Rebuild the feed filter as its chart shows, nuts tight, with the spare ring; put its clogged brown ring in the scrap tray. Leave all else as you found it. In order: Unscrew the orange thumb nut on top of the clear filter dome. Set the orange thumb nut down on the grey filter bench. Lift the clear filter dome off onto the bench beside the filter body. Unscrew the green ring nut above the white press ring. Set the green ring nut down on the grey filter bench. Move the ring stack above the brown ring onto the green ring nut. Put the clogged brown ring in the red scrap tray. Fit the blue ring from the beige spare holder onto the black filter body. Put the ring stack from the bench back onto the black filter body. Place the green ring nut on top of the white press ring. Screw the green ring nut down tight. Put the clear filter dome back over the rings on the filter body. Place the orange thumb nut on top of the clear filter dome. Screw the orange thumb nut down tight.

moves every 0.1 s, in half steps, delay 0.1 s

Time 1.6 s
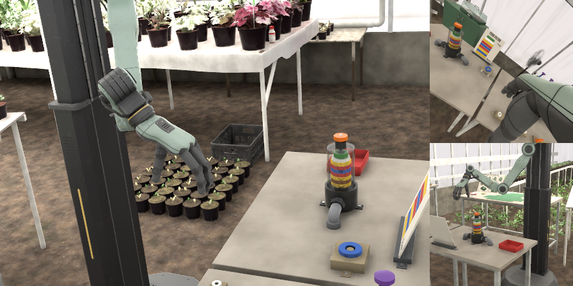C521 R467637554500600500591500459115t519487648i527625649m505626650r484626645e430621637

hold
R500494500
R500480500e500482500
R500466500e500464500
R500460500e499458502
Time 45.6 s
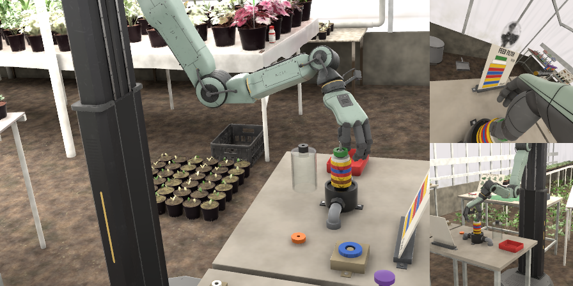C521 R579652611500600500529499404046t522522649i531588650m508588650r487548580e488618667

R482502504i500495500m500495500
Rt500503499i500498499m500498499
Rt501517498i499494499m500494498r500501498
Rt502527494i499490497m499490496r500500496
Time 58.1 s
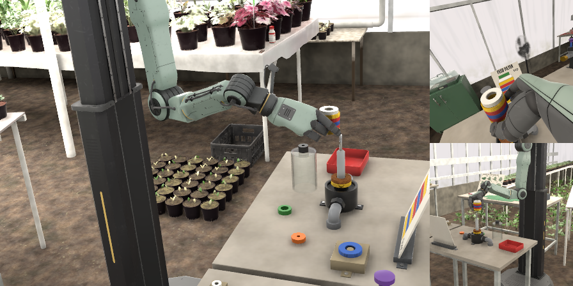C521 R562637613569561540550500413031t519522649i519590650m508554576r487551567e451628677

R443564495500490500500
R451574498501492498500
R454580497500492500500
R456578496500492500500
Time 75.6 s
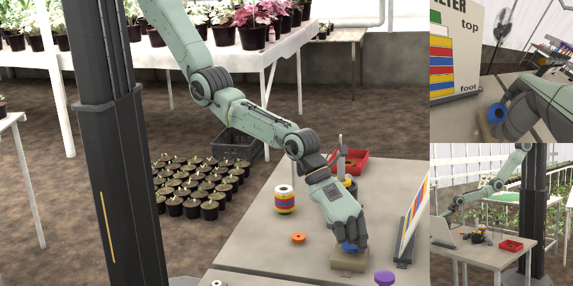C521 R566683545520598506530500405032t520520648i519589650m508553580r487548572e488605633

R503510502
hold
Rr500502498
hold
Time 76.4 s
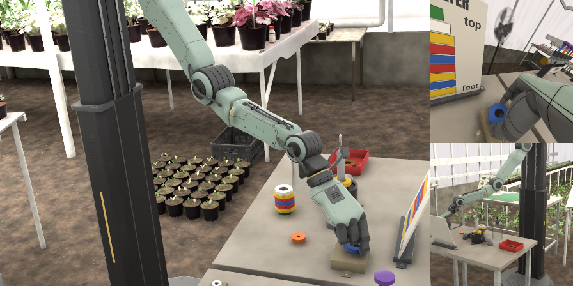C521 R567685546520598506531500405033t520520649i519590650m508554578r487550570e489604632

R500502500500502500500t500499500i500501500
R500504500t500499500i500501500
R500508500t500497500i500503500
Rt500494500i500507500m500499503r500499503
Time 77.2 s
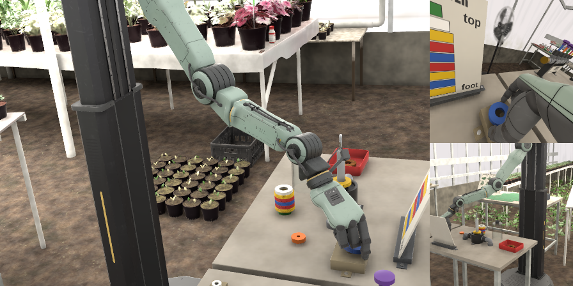C521 R567686545520598506530500405043t519514649i519598650m508553585r487548577e489603631

R497500501500498500500t500506500i501495500
R494500499
Rt500505500i500495500
R498498499500502500500t500504500i500495500
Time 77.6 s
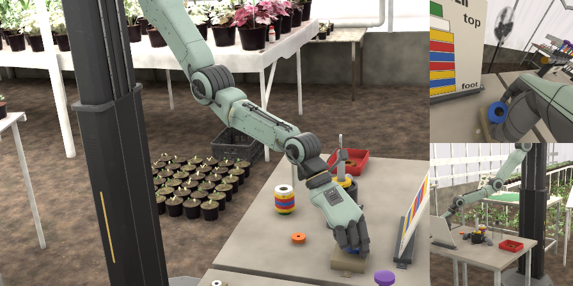C521 R566686545520598507531500405036t520518649i520593650m508553590r487548580e489604632

R500484500
R503468504t500499500i500499500
R503454520501496498500t501511499i501489498m500499498r500500498
R502446538501492498500t502522496i503478495m500499496r500500496
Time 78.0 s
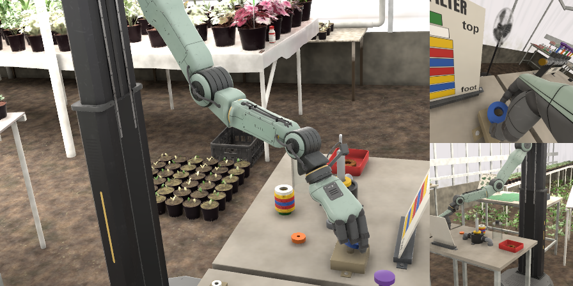C521 R566681546520598507531500405033t520520649i520591650m508553590r487548580e488605633

R504440550500488496500t502529494i504472493
R505436560503486495500t502526494i503475494m500500496r500500496
R506436567503484495500t501525495i502476495m500500496r500500497
R507430573504484493500t501522496i502479496m500500496r500500497
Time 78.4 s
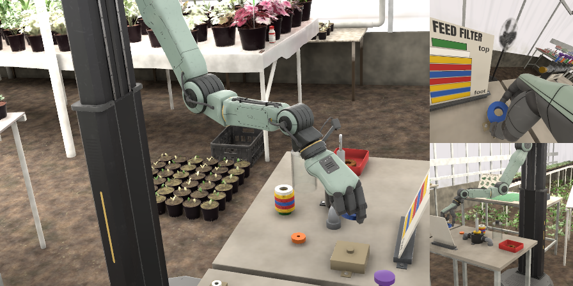C521 R567667558523597509539499408030t520522648i520589650m508552584r487549575e482613642

R508428576506484494500t501519496i503481496m500500496r500500497
R509426578506482494500t501516497i503484497m500500496r500501497
R509426578506482494500t501513498i502486498m500500496r500501497
R510428581506480494500t500512498i501488498r500501497
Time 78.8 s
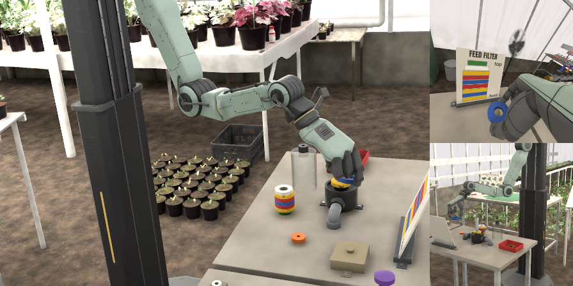C521 R569652575526596514550499413030t520521648i520589650m508552579r487549571e477618650

R510432584506480494500t500511498i501489498m500501498
R510442588507480495500t500511499r499501498
R511456595507478495500t501511499m500502499r499502499
R511474595508478493500t501513498i501488498m500501499
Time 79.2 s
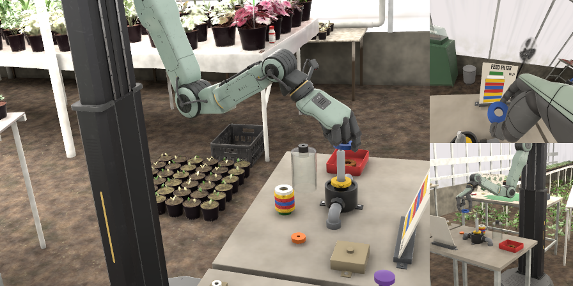C521 R571638594527594521562499421031t519521649i520589650m508553577r486550568e475620655

R509490590508480493500t501515498i501487498
R507502568507484495500
R505508544504488497500i502487498
R504506521503494499500t501513498
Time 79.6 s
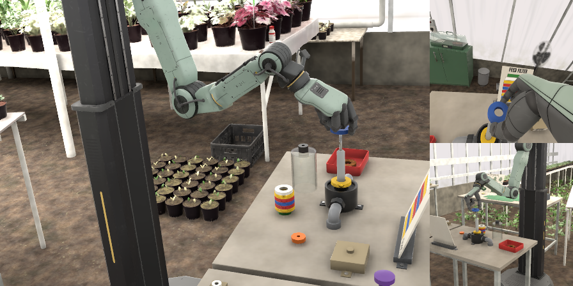C521 R572636612528592528571500430031t519521649i519589650m508554576r486552568e472623661

hold
Rt501512498i502488498
hold
R500504500501500498500
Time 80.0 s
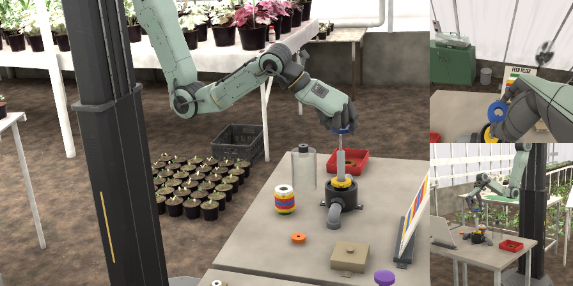C521 R573636613528592529573500431031t519521649i520589650m508554576r486552568e471623662

R498520499502500497500
R498538499502500497500t500514498i501487498
R498554499t501515498
R501560498i502486498
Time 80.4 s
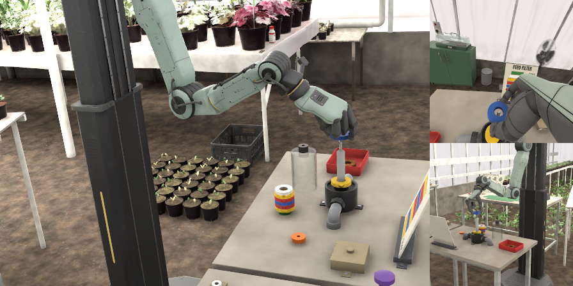C521 R573642613529591530573500431031t519521648i520589650m508554576r486552568e469624663

R500560500t501514498
R499562502t501513498i502487498
R500572500t501512498
R500580500i501488498
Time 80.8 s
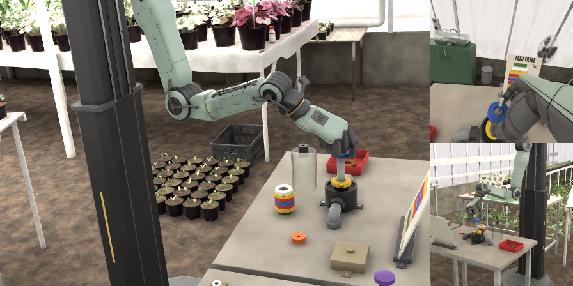C521 R573656613529591530573500431031t519521649i520589650m508554576r486552568e466625666

R499576502
R500562500
R500542500
R498526499
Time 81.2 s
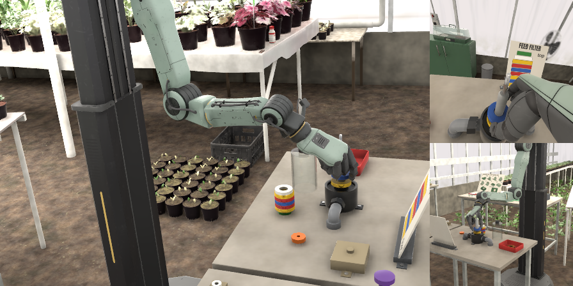C521 R573672613529591531573500431031t519521648i520589650m508554576r486552568e464625667

R498512499
R500504500
hold
hold
R500500500500498500500t500509499i501491499
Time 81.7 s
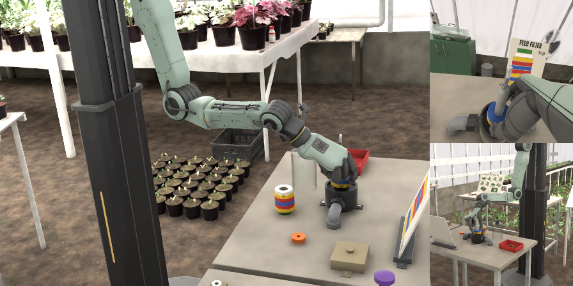C521 R573674613529591530573499431031t520521648i520589650m508554576r486552568e464625667

Rt500503500i500497500
Rt500499500i500501500
R500500500500502500500
Rt500499500i500501500
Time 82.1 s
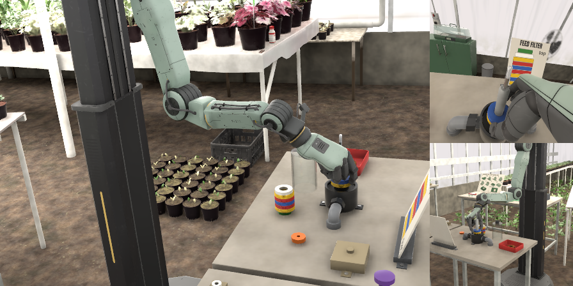C521 R573674613529591531573499432033t520520649i519590650m508554576r486552568e464625667

Rt500499500
Rt500497500i500503500
R498498499t500493500i500507500m500499505r500498504
R491492491t500491500i500510500m500498508r501497507
R481482480t500490500i500511500m500498509r501497508
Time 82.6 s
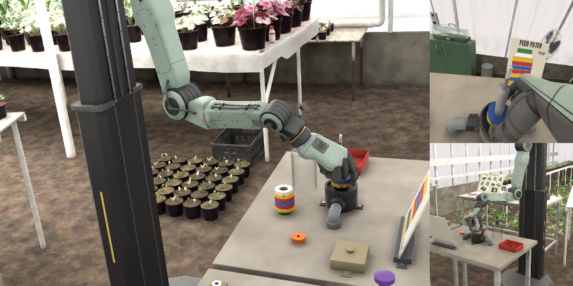C521 R573674613529591530573499431039t520516649i519595650m508554577r486551569e464625668

R465470469501500498500t500489500i500511500m500500507r500499507
R449464464505500496500t500489500i500510500m500501505r500500505
R429464471509502491500t500489500i500510500m500501503
R414470482515504486500t500489500i500510500m500500502
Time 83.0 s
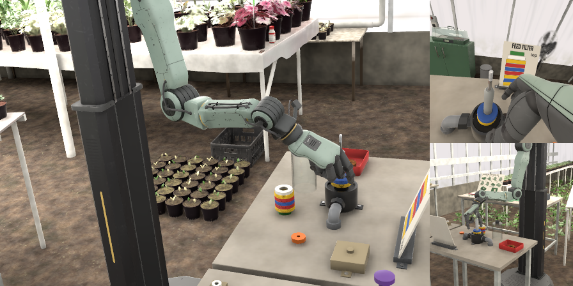C521 R565668607531590531572499431059t520503649i519609650m508552587r486548578e462626667

R402482486520506481500t500492500i500508499
R397496488522506480500
R398516489522506480500
R403536489521506480500
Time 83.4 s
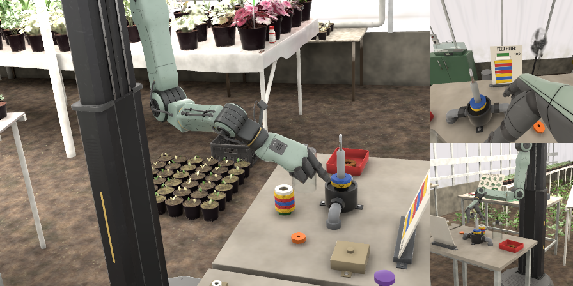C521 R545663604544580541569499428074t519491649i519617651m508552589r487549579e452627672

R415558491519504483500
R429576492515502486500
R447584493510502490500
R461580496508504493500
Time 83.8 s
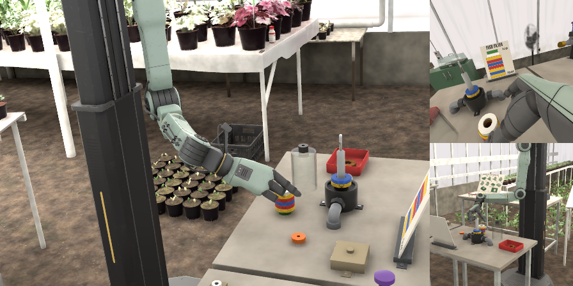C521 R527674602556567550567499426074t519491649i519615651m508552589r487549579e448628675

R474562497506502497500
R485542498504500497500
R493522501500500500500
R497506501
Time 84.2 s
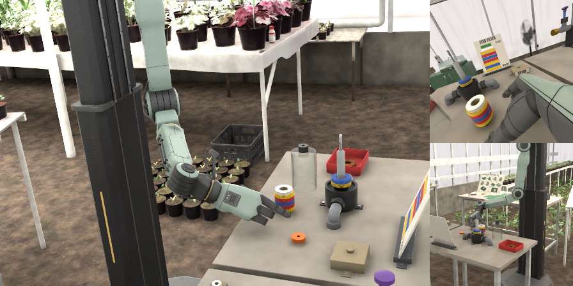C521 R520688601560561552566500425074t519491649i519615651m508552589r487549579e448627671

hold
hold
R511506509t500502500i500505499
R524512518t500505500i500501499
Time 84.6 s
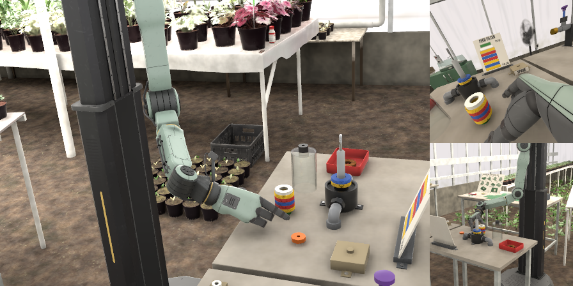C521 R520688601559562552566500425074t519491649i519615651m508552589r487549579e448627672

R538516530t500508500i500497499
R546516540t500510500i500493499
R541512537t500510500
R529504526t500511500i500495499
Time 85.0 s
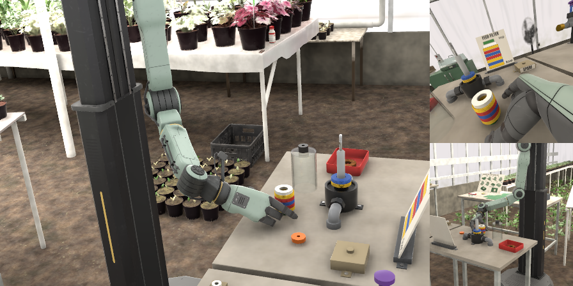C521 R528692607559562552566500425063t520500649i519611651m508552589r487549579e448628675

R514500512t500511500i500493500
Rt500510500i500491500
Rt500509500i500490500
Rt500509500i500489500
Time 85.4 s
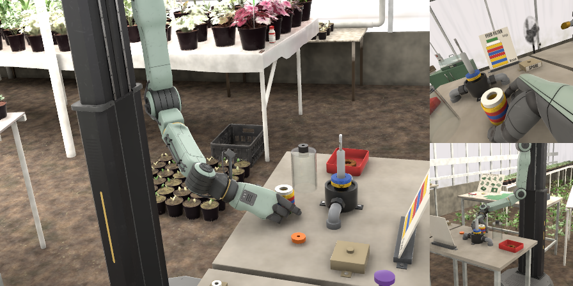C521 R532692611559562552566500425045t520514649i520602650m508552589r487549579e448628677

Rt500507500i500489500
Rt500505499m500500499
Rt501516497i502483497m500500497r500500497
R500498500t502527494i504474494m500500496
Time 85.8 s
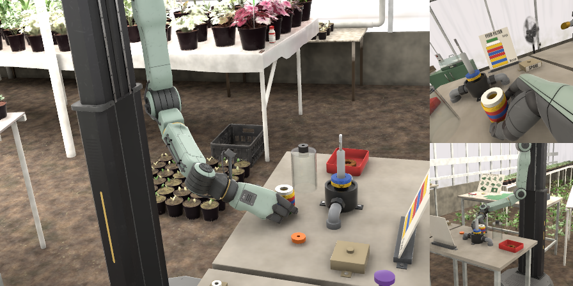C521 R532692611559562552566500425032t520521649i519591650m508552589r487549579e448628677

R500486500t503528493i504473493m500500496r500500496
R502472501t503527494m500500496r500500497
R509456500500502500500t503524495i503476495m500500496r500500497
R520440502500504500500t502521496i502479496m500500496r500500497
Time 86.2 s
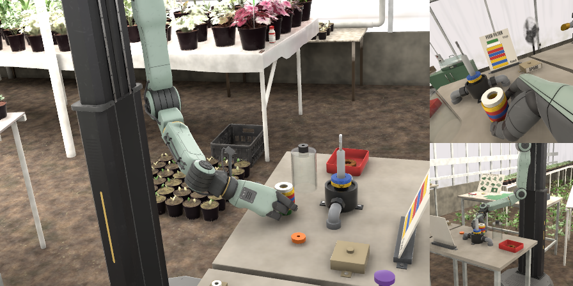C521 R532689611559562552566500424029t519523648i520590650m508552584r487549575e448628678

R531426502500506500500t502518497i502482497m500500496r500501497
R540420502500506500500t502516497i502484497m500500496r500501497
R546418503501508498500t501514498i501486498r500501497
R545418505501508498500t501512498i501488498m500501498r500501497
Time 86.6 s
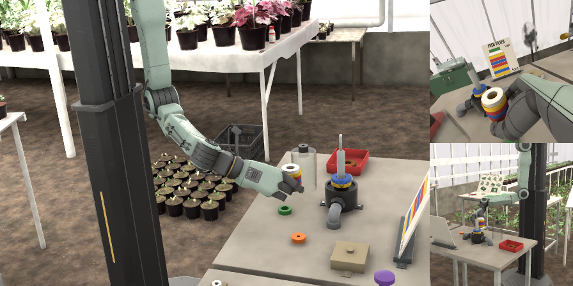C521 R538674611561562549562500422030t519523649i520590650m508553578r487549571e446628682

R544418504501508498500t501511498m500501498
R545418502501508498500i501489499r500501498
R546418503500508500500t501511499m500501499r500501499
R550420505500508500500t502512498
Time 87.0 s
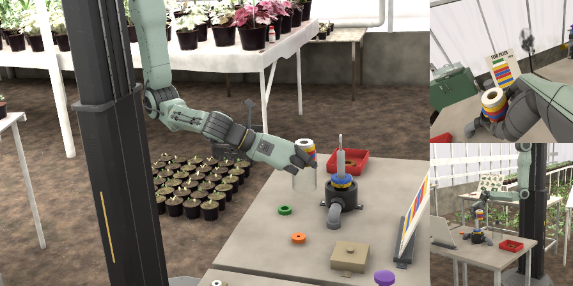C521 R548656612564562545557500418031t519522648i519590650m508554576r487551568e446628682

R554424505501510498500t501511499
R560432504499510497500
R564454504499510497500t501509499i502491498
R562474505500512500500t501508499i502492499
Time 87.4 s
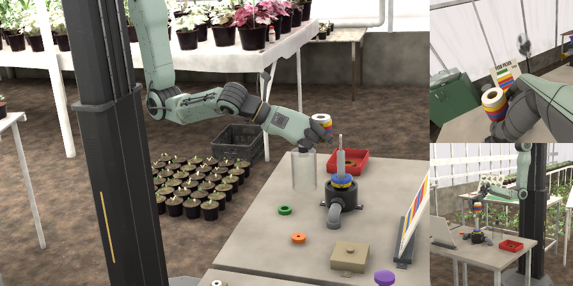C521 R561639613567562540551500414031t520522649i519591650m508554575r487551567e450628678

R548492504500510500500t500507499i501493499m500500501
R530502503t501510499i501490499r500500501
R512506502500502500500t501513498i501486498
hold
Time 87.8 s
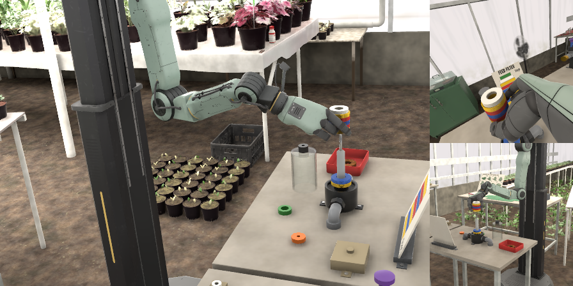C521 R572637613570562536546500411031t519522649i519591650m508554576r487551567e454627675

R500500500t501514498r500500499
Rt501512498i502488498
R500502500t501511498i502489498m500500499
R499516502
